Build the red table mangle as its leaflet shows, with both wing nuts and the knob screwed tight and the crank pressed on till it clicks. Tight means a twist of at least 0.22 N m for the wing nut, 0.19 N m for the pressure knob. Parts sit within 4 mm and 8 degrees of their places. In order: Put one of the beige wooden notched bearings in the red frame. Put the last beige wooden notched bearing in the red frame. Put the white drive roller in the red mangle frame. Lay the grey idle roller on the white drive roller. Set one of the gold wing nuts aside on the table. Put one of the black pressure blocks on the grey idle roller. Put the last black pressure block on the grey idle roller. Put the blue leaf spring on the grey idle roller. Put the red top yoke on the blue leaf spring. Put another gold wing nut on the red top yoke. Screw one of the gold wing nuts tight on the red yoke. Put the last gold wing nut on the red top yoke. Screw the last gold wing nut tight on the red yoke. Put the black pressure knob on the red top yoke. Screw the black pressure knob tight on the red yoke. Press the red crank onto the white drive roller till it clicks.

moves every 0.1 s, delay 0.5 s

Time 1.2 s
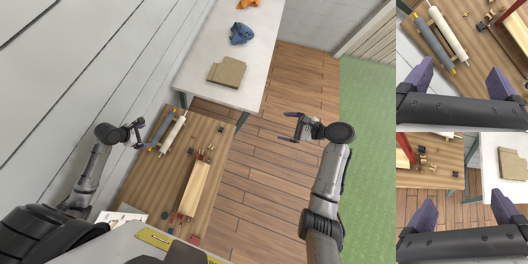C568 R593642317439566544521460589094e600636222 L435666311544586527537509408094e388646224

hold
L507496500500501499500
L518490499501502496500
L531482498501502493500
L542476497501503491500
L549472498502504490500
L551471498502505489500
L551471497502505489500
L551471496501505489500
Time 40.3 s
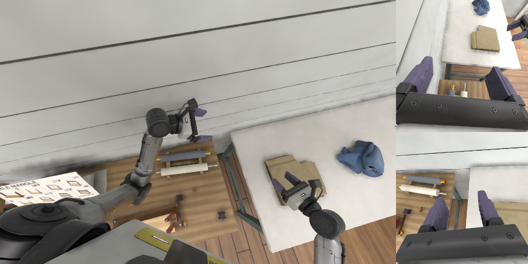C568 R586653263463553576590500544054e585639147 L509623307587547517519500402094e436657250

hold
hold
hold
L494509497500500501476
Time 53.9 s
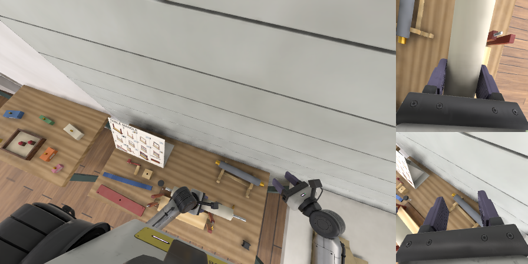C568 R586653263463553576590500544054e587639149 L507695234542589485467500406050e424649190

L463501481
L456502478
L452502475
L454504476
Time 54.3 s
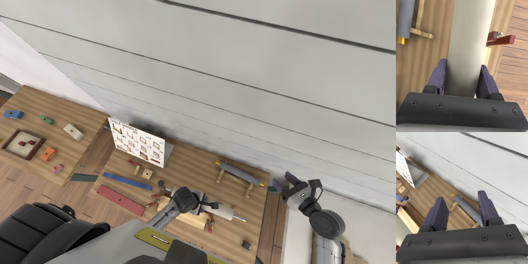C568 R586653263463553576590500544054e587639148 L507695234542589485467500405050e424649190

L467514483
L482526492500500501500e487495503
L494533498500500502500e499505509
L498535500
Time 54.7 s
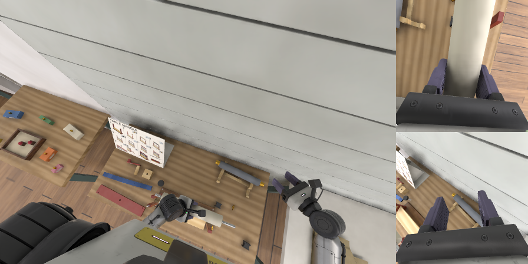C568 R586653263463553576590500544054e587639149 L492696226543589485467500405050e411644184

L499536500501500501500
L498536501501500501500
L498535501500500502500
L498535501500500502500
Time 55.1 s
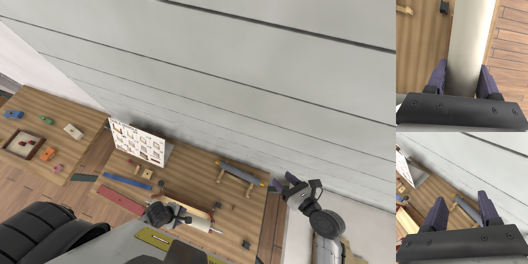C568 R586653263463553576590500544054e587639149 L480704219542590485468500405050e398636181

L499533501
L499529500501500501500e509510511
L498520500
L499512500
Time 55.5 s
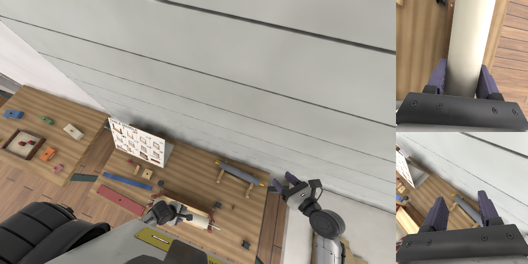C568 R586653263463553576590500544054e587639149 L480721219540590486467500405050e401640185

L501505500
L503503499
L504502499499500498500
L503503498499500497500
